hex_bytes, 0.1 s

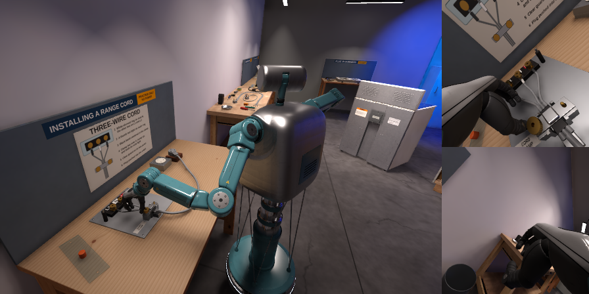R 439 591 1548, -45 76 47, -39 -64 66, 18, tips 17 23 106, 17 70 108, 6 44 75. L -345 660 696, 0 100 0, 96 0 -29, 39, tips 12 -19 125, 24 -72 126, 6 -72 125. Base. Camera 723, 2 45 90, 100 -4 0

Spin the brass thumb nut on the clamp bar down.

800800800800800800CE980080080080080080080080080087D83E7FE800800800A088077F37FD800800800800800800800800800
